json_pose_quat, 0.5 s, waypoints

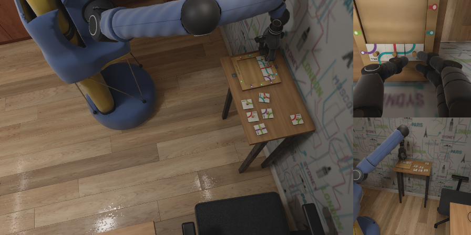R 739 -599 844, 3 0 -100, 31 95 1, 16, tips 0 -20 176, 15 19 178, -15 18 178. Base. Camera 6 -1180 1994, 14 38 -91, 89 -45 -5
{"arm": {"position": [0.739, -0.599, 0.844], "rotation": [0.016, 0.159, 0.987, 0.004], "gripper": 0.016, "thumb": [0.000, -0.020, 0.176], "index": [0.015, 0.019, 0.178], "middle": [-0.015, 0.018, 0.178]}, "base": [0.000, 0.000, 0.000]}

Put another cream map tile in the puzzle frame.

{"arm": {"position": [0.645, -0.733, 0.847], "rotation": [0.013, 0.433, 0.902, 0.002], "thumb": [0.000, -0.019, 0.176], "index": [0.015, 0.018, 0.178], "middle": [-0.015, 0.019, 0.178]}}
